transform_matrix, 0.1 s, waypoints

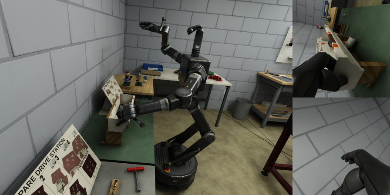R 450 -294 777, 94 30 -15, 34 -87 35, 96, tips 15 -12 123, 21 106 124, 4 106 125, -13 107 122, -28 104 102. L 517 470 200, 57 -14 -81, 16 99 -5, 0, tips 17 -36 125, 23 -48 124, 4 -47 123, -10 -43 56, -22 -42 51. Base. Camera 372 1331 772, -1 -92 -40, -100 -2 9
right matrix: 0.027 0.336 0.941 0.450 0.381 -0.874 0.301 -0.294 0.924 0.351 -0.152 0.777; gripper: 0.096; thumb: 0.015 -0.012 0.123; index: 0.021 0.106 0.124; middle: 0.004 0.106 0.125; ring: -0.013 0.107 0.122; little: -0.028 0.104 0.102
left matrix: -0.807 0.160 0.569 0.517 0.098 0.986 -0.137 0.470 -0.582 -0.055 -0.811 0.200; gripper: 0.000; thumb: 0.017 -0.036 0.125; index: 0.023 -0.048 0.124; middle: 0.004 -0.047 0.123; ring: -0.010 -0.043 0.056; little: -0.022 -0.042 0.051
base: 0.000 0.000 0.000

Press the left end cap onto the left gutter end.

right matrix: 0.030 0.337 0.941 0.450 0.380 -0.875 0.301 -0.293 0.924 0.349 -0.155 0.777
left matrix: -0.807 0.160 0.569 0.519 0.097 0.985 -0.140 0.473 -0.583 -0.057 -0.811 0.199; thumb: 0.017 -0.034 0.126; index: 0.024 -0.049 0.124; middle: 0.004 -0.048 0.123
